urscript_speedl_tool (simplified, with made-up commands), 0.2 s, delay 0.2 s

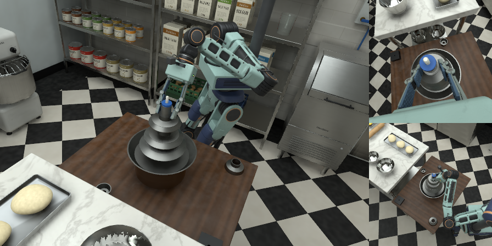R 1 544 778, -26 82 -51, -91 -2 42, 49. Base. Camera 866, 7 60 79, 99 -12 0

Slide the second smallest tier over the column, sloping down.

speedl(in_tool([-0.015, 0.000, 0.022, 0.00, 0.00, 0.00]), a=5)
rq_move(189)
set_base([0.000, 0.000, 0.00])
